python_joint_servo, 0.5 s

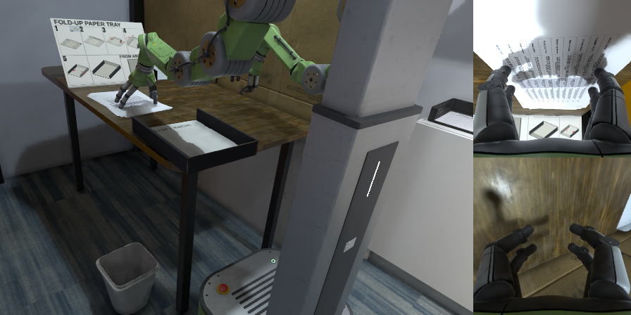R joints 6 -22 78 58 37 -102 22, 594 -224 850, 49 4 -87, 86 8 50, 55, tips 18 -36 146, 18 36 146, -18 35 147, -18 -35 147. L joints -3 34 20 45 23 -89 -56, 741 180 772, 41 3 -91, -8 100 0, 126, tips 18 75 146, 18 -73 147, -18 -74 147, -18 74 147. Torso joints 614. Base. Camera -452 681 1182, 67 -60 -44, -62 -78 12
right.servo_j([0.096, -0.390, 1.366, 1.008, 0.641, -1.772, 0.376])
right.gripper.move(0.055)
right.move_thumb(0.018, -0.036, 0.146)
right.move_index(0.018, 0.036, 0.146)
right.move_middle(-0.018, 0.035, 0.147)
right.move_ring(-0.018, -0.035, 0.147)
left.servo_j([-0.047, 0.590, 0.351, 0.788, 0.405, -1.560, -0.979])
left.gripper.move(0.126)
left.move_thumb(0.018, 0.075, 0.146)
left.move_index(0.018, -0.073, 0.147)
left.move_middle(-0.018, -0.074, 0.147)
left.move_ring(-0.018, 0.074, 0.147)
torso.move(0.614)
base.move(0.000, 0.000, 0.000)

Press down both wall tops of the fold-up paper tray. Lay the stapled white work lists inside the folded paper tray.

right.servo_j([0.097, -0.388, 1.377, 1.006, 0.648, -1.786, 0.384])
right.gripper.move(0.056)
right.move_thumb(0.018, -0.037, 0.147)
right.move_index(0.018, 0.036, 0.147)
right.move_middle(-0.018, 0.036, 0.147)
right.move_ring(-0.018, -0.036, 0.147)
left.servo_j([-0.204, 0.691, 0.301, 0.691, 0.320, -1.521, -0.820])
left.move_thumb(0.018, 0.074, 0.147)
left.move_index(0.018, -0.074, 0.146)
torso.move(0.609)
